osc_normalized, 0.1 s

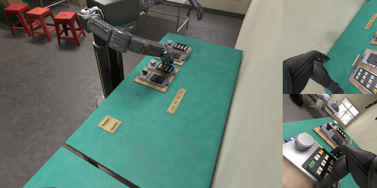R 403 112 46, 2 0 -100, -33 95 -1, 81, tips 13 -13 102, 18 91 103, 3 92 104, -11 91 101, -23 86 87. L 328 465 265, 0 0 -100, -100 0 0, 81, tips 13 10 103, 18 -89 104, 3 -90 105, -11 -90 102, -24 -88 86. Base. Camera 985 -664 763, -50 48 -72, 69 73 0

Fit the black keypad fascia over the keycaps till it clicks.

[0.000, -0.001, 0.063, 0.000, 0.000, 0.000, -1.00, 0.001, 0.012, 0.006, 0.000, 0.000, 0.000, 0.000, 0.000, 0.000, 0.000, 0.000, 0.000, 0.000, 0.000, 0.000, 0.000, 0.000, 0.000, 0.000, 0.000, 0.000, -1.00, 0.000, 0.000, 0.000, 0.000, 0.000, 0.000, 0.000, 0.000, 0.000, 0.000, 0.000, 0.000, 0.000, 0.000, 0.000, 0.000, 0.000, 0.000]
